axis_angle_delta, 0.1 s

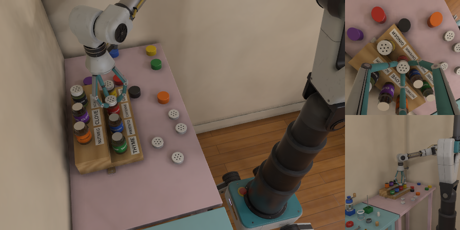R 595 -262 97, -1 2 -100, -38 92 2, 32, tips 0 -22 198, 21 12 199, -19 12 198. Base. Camera 528 386 796, -14 -60 -79, -98 22 0

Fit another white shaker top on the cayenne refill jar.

position: 0.1 0.0 0.0; rotation: 0.40 0.86 0.33 0.1; gripper: 1.8; thumb: 0.0 2.0 -0.7; index: -3.1 -1.8 -1.3; middle: 2.8 -1.7 -1.2
base: 0.0 0.0 0.0
